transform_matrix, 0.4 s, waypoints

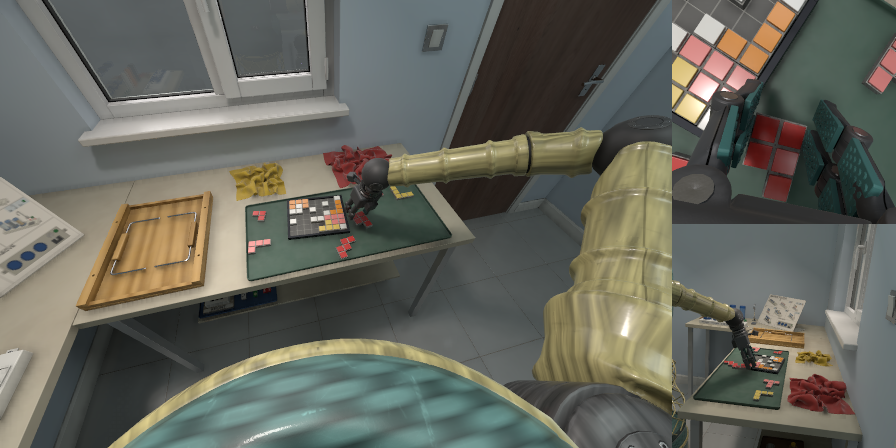R 733 -215 63, 37 9 -92, 24 -97 0, 48. Camera 127 -17 699, 65 -13 -75, -20 -98 0
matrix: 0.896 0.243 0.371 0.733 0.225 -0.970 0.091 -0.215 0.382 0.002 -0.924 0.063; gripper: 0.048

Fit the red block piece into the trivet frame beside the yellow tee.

matrix: 0.637 0.725 0.264 0.727 0.671 -0.689 0.273 -0.131 0.380 0.003 -0.925 0.072; gripper: 0.039
